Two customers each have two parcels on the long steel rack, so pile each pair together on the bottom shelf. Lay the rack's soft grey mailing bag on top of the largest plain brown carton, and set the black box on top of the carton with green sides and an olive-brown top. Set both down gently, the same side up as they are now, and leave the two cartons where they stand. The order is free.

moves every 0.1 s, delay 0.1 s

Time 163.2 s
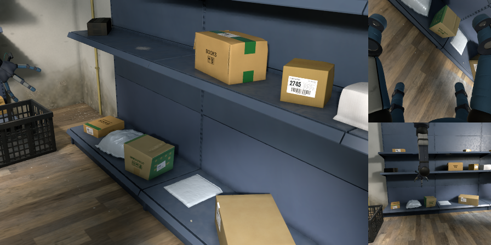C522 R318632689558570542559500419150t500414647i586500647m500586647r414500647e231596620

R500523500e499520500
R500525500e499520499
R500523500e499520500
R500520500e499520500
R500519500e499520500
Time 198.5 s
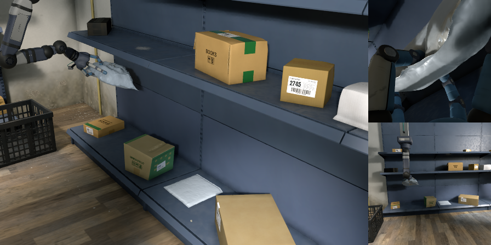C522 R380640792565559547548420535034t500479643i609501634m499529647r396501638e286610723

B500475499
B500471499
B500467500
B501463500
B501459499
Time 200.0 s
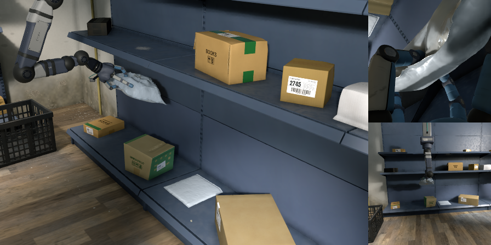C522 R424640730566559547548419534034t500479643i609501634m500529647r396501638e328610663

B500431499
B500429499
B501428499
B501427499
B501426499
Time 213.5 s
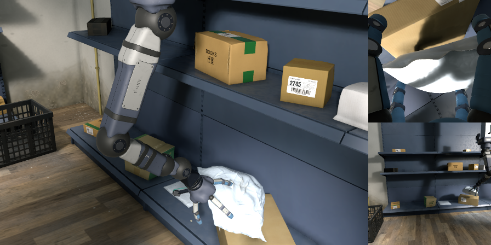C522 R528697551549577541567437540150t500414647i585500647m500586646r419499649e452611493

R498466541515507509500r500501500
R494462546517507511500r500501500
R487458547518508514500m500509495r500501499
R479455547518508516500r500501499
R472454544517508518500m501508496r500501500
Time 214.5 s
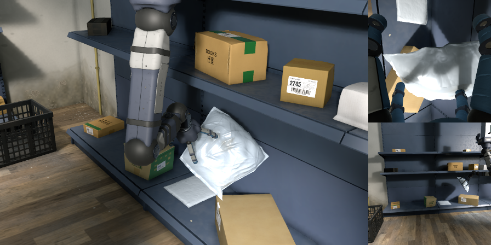C522 R506654593521569569598481490150t500414647i586500646m497590645r415500647e472614487

R477478508505502511500m506502499
R485485504503502506500m506502499
R494492502501501502500m506501500
Rm506501500
Rm506501500
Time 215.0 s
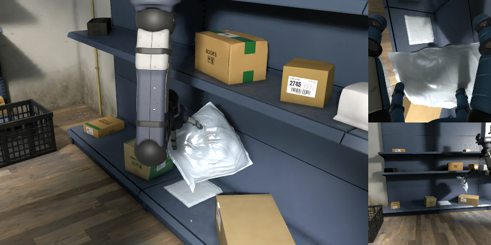C522 R493644598511567573599501484150t500414647i586500646m499589645r414500647e478615487

Rm505500499r501501499
Rm505500499
hold
hold
Rr499501500 B500502500
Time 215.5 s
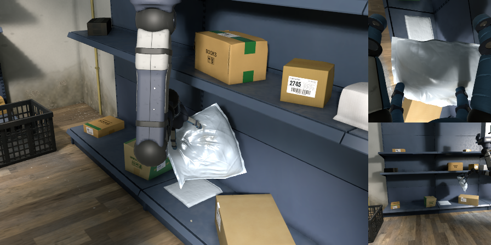C522 R494644598511567573599501484150t500414647i586500646m501586646r415500646e478615487

Rm504503499 B500504500
B500505500
Rr500500501 B499506500
Rm503502499 B499507500
B499508500
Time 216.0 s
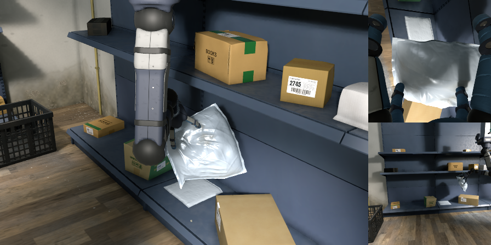C522 R492644600511567573599501484150t500414647i586500646m501586646r414500646e476615489

Rr501500501 B500509500
B500510500
B499510500
Rr501501500 B499510500
Rm504503499 B499510500
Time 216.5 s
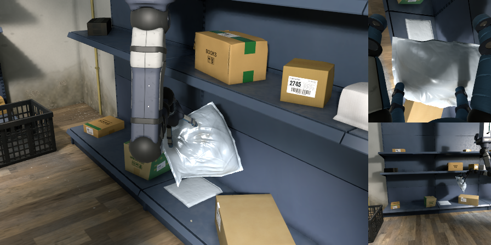C522 R489644604511567573599501484150t500414647i586500646m500586647r414500647e473615493

B499509500
B499509500
B500508500
B500507500
B500505500
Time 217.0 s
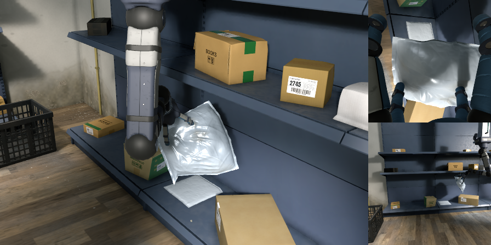C522 R486644607511567573599501484150t500414647i586500646m500586647r414500647e470615497

B499503500
B499502500
hold
Rr500501499 B500501500
B500502500
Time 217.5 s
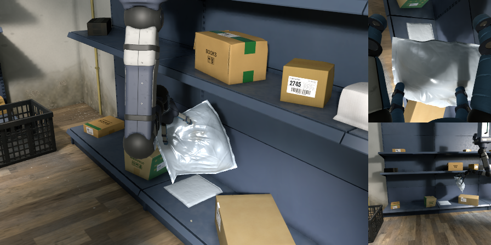C522 R485644609511567573599501484150t500414647i586500646m500586647r414500647e469615498

B500504500
B500506500
B500507500
Rr500501501 B499508500
B499509500
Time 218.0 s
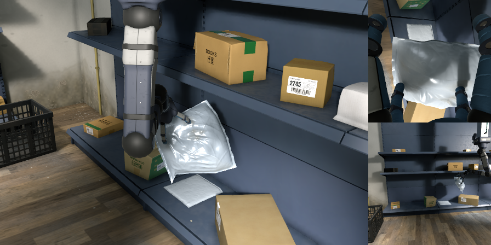C522 R483644611511567573599501484150t500414647i586500646m500586647r414500646e467615500

Rm504502499 B499510500
Rr501500501 B500510500
B500510500
B499510500
B499509500
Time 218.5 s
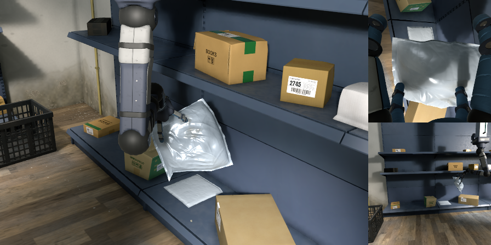C522 R480644615511567573599501484150t500414647i586500646m500586647r414500647e464615504

B499509500
B499508500
B499507500
Rr501501500 B500506500
B500505500
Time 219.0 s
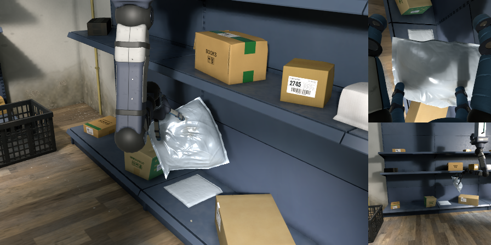C522 R477644619511567573599501484150t500414647i586500646m500586647r414500647e461615508

Rr501501499
B500501501
B500501501
Rr499501500 B500502500
B500503499
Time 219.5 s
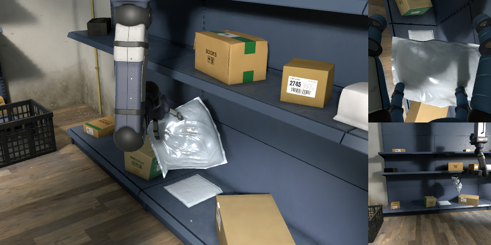C522 R476644620511567573599501484150t500414647i586500646m500586647r415500646e460615509

B500505500
B499506500
B499507500
B499509500
B499510500
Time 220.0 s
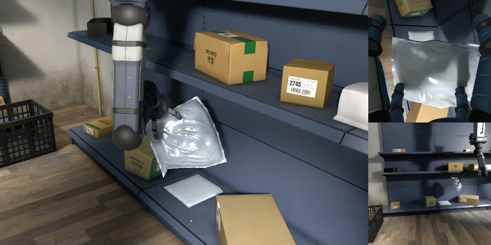C522 R474644622511567573599501484150t500414647i586500646m500586647r414500646e459615511

Rr501500501 B499510500
B500509500
B500510500
B499510500
Rm504502498 B499509500
